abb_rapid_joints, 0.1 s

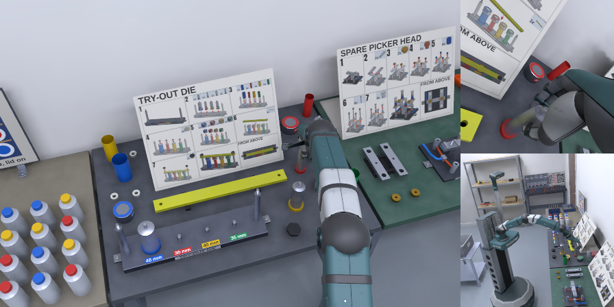R joints -12 60 50 33 0, 811 174 89, 0 0 -100, 98 21 0, 20, tips 15 30 123, 21 66 125, 4 66 124. Torso joints 625. Base. Camera -101 161 1166, 61 16 -77, 24 -97 -1
MoveAbsJ [-11.9,59.9,50.5,32.8,-0.2], vmax, fine, tool0;
g_MoveTo 20.2;
Set_thumb [15.5,30.4,122.9];
Set_index [21.2,65.6,124.6];
Set_middle [4.2,65.7,124.2];
Set_torso [624.9];
Set_base [0.0,0.0,0.0];

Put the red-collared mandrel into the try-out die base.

MoveAbsJ [-11.9,59.6,50.5,33.0,-0.2], vmax, fine, tool0;
g_MoveTo 4.7;
Set_thumb [16.5,39.5,121.1];
Set_index [21.1,57.5,122.5];
Set_middle [4.1,63.7,123.7];
